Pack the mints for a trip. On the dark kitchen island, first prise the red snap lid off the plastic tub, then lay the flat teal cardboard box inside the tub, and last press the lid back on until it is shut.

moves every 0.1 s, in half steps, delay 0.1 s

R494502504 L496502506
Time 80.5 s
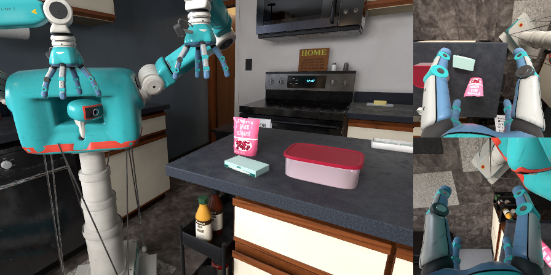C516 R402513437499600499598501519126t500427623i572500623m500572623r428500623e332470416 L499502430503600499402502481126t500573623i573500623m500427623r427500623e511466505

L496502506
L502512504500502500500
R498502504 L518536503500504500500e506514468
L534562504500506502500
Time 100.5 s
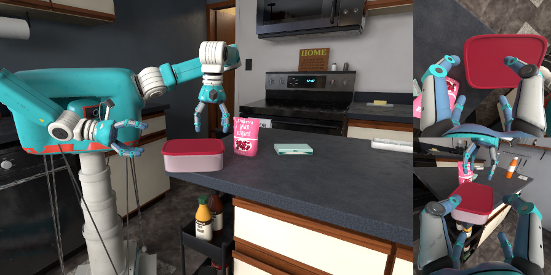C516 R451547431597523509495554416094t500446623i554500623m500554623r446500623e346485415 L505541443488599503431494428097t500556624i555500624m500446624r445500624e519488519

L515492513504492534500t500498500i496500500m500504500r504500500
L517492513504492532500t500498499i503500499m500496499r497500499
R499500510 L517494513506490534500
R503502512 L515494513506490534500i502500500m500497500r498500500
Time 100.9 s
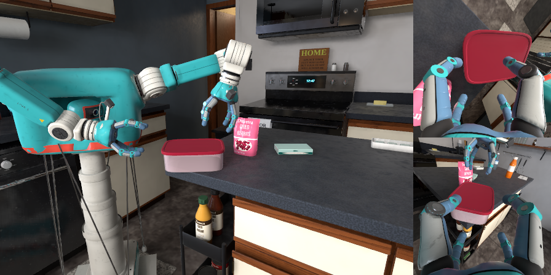C516 R451547431597523509495554416094t500446623i554500623m500554623r446500623e346485415 L509539445463593505440480423094t500554623i553500623m500447623r447500623e519489520

R511508517500498496500 L513500513504492532500r499500500
R519514519502498492500 L511508513504492532500
R525516521502498492500 L507528510504492532500
R527518523500496492500 L502548506505492528500
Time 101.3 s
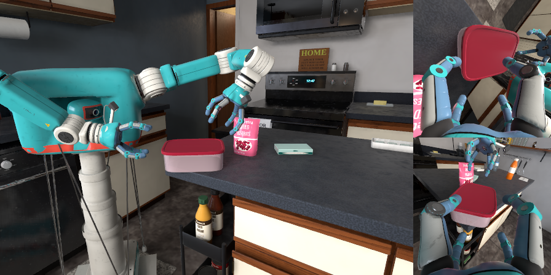C516 R456550434597520510498555417094t500446623i554500623m500554623r446500623e349490415 L512541446441581505451469418095t500554623i554500623m500445623r446500623e520489519

R525518523500496492500 L498556506505492524500
R521514521500498492500 L498550506503494522500
R513508519e504560492 L496534504501494516500
R505502514502498496500e495554488 L496518504
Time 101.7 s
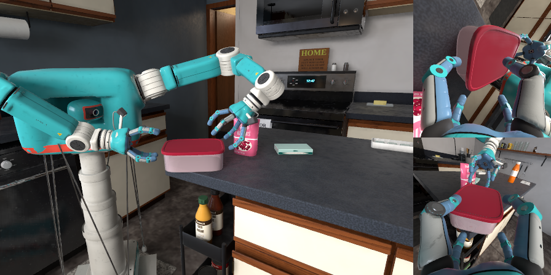C516 R461553437598516512501555417094t500446623i554500623m500554623r446500623e353499415 L513552446429570503461464415095t500554623i554500623m500445623r446500623e521490515

Re493540490 L494506506502500502500
hold
hold
hold
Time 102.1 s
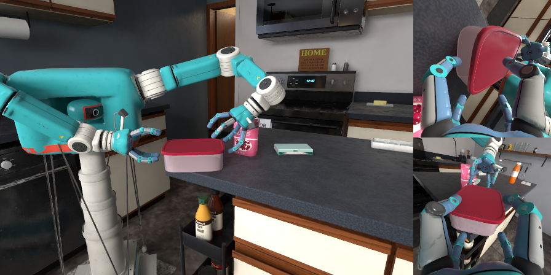C516 R461553437598515512502556417094t500446623i554500623m500554623r446500623e352500414 L512553447428569503462464415095t500554623i554500623m500445623r446500623e521490514

hold
hold
L498498506
L500498506
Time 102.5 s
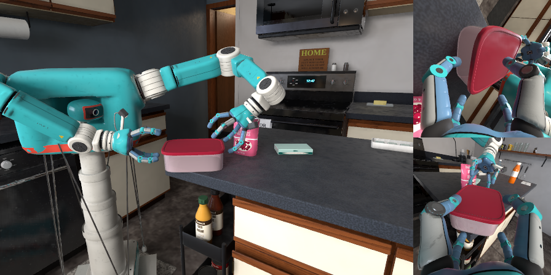C516 R461553437598515512502556417094t500446623i554500623m500554623r446500623e352500414 L513553447428569503461464415095t500554623i554500623m500445623r446500623e521490514

L498498506
hold
hold
hold
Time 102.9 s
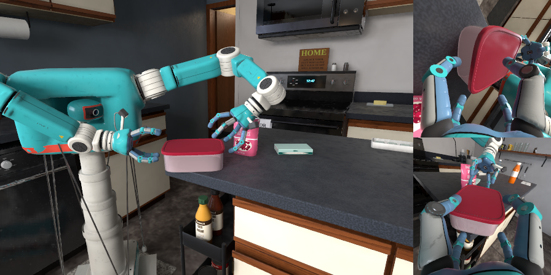C516 R461553437598515512502556417094t500446623i554500623m500554623r446500623e352500414 L513553447428569503461464415095t500554623i554500623m500445623r446500623e521490514

R497498510e491544489
Re477564481
Re469576478
R496498508e473584483
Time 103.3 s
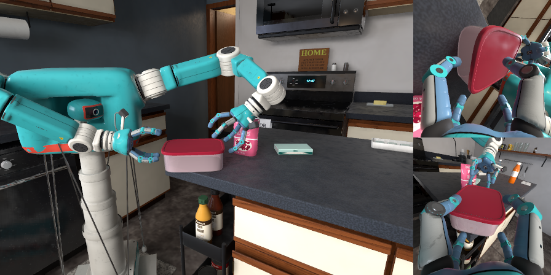C516 R462553437598515512502556417094t500446623i554500623m500554623r446500623e349507412 L513553447428569503461464415095t500554623i554500623m500445623r446500623e521490514

R498496508498500498500e471582486
Re476580493
R498496506e482572497
R504498506 L492506506
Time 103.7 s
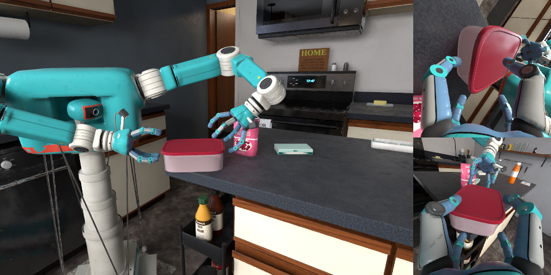C516 R462553437598515512502555417094t500446623i554500623m500554623r446500623e344517409 L513553447428569503461464415095t500554623i554500623m500445623r446500623e521490514

R510498507 L488512505
R518496509 L482514505
R522496509 L476512505
R522496507 L472508505
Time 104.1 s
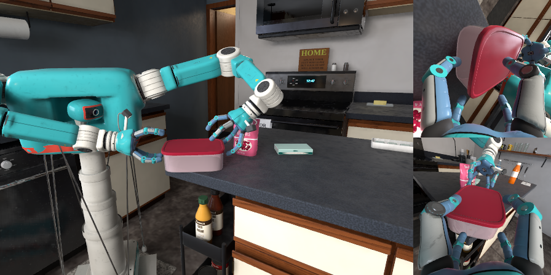C516 R466553437598515512502555417094t500446623i554500623m500554623r446500623e347519411 L509555447428569504461464415095t500554623i554500623m500445623r446500623e521490514

R522496507 L472502505
R522496507 L472498505
R522496507 L468498506
R522496507 L470502506i489500502
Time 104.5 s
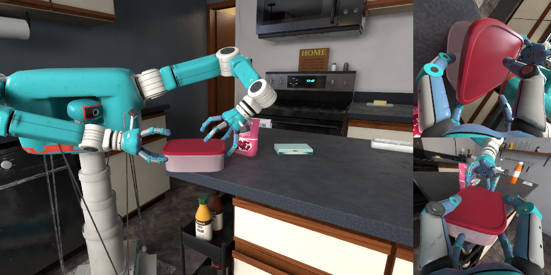C516 R470554437598517513502556417095t500446623i554500623m500554623r440500621e350519413 L505555446430571501462464415095t500554623i570500619m500445623r446500623e521490516

R520494507496502496500r506500502 L474504505504502504500i482500504
R516492509488502493500r509500502 L476502501514504507500i476500505m500501500e504492422
R513492513478502493500r512500503 L478500499524506507500i472500506
R513492515474504491500r516500504 L478500497528506507500i468500506
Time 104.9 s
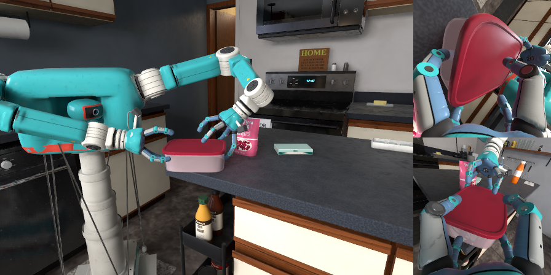C516 R471554438597519513502550413096t500446623i554500623m500555623r436500621e352515414 L504555445431572506462471412098t500554623i572500618m500443623r446500623e521489513

R511490515474504491500m500499500r518500504 L478500501528504509500i465500505m500504500
Rr521500504 Li461500505m500504500
R510492507t500493500i508500500m500504500r515500505 L482504509t500508500i466500507m500498500r493500500
R502492502503504488500t500492500m500504500 L489504513501506510500i464500507m500497500
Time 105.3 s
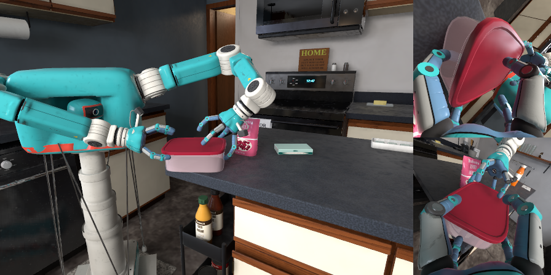C516 R471553439597521511502541409101t500444623i555500624m500558623r436500621e355510415 L505555444431571512463479410101t500556623i570500619m500441623r444500623e521489509

R492494500509504488500t500494500m500504500r516500505 L497504518495506510500i463500507m500497501r494500500
R486496495514504491500m500502500 L503504520489504509500i464500505
R484496497514502491500r517500504 L507502518486504509500i468500503
R480494499513502491500r517500503 L511500515488504507500i475500501
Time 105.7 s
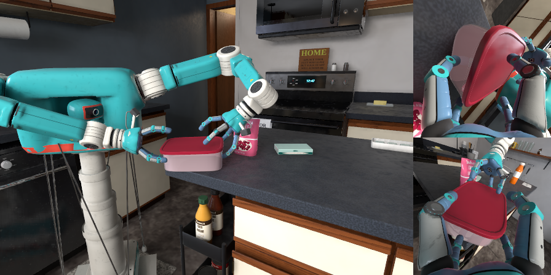C516 R467554438598518513502551414110t500438623i561500623m500562623r439500624e350515412 L508556446430571506462469413111t500562623i547500626m500438624r439500623e521490513

R478492501510504493500 L513496511492502506500i483500500
R480482503 L514486509i493500500
R482476507r505500500 L512478509i502500500
R488482507r493500498 L506482506i519500499
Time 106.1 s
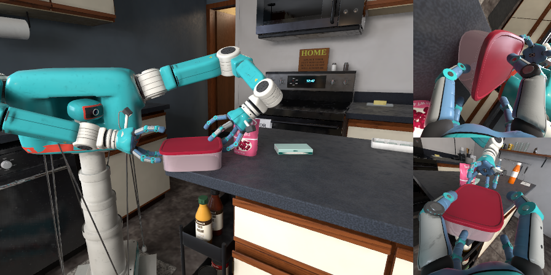C516 R463551437598516511501554416110t500438623i561500623m500562623r452500626e346515410 L511554446428570504462466414111t500562623i537500626m500438624r439500623e521490514

R494492506r488500497 Li523500497
Rr488500498 Li520500497
hold
Rr496500499
